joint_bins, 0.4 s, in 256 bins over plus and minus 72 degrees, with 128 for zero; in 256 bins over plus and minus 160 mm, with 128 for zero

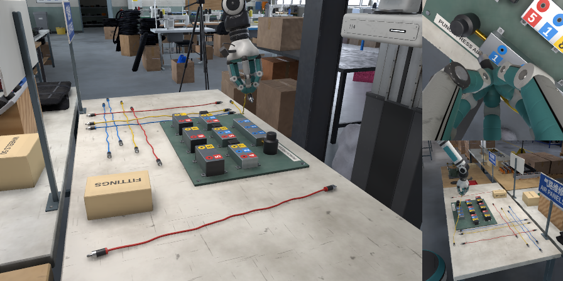R joints 11 42 104 22 45 82, 552 -27 186, -10 28 -95, -35 -91 -23, 2, tips 0 -8 145, 9 -3 145, 7 7 145, -6 7 145, -9 -3 145. Torso joints 859. Base. Camera 1000 887 437, -31 -87 -39, -94 33 0

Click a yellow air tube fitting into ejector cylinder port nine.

125 138 106 111 137 155 10 128 128 128 128 128 128 128 128 128 128 128 128 128 128 128 128 128 128 128
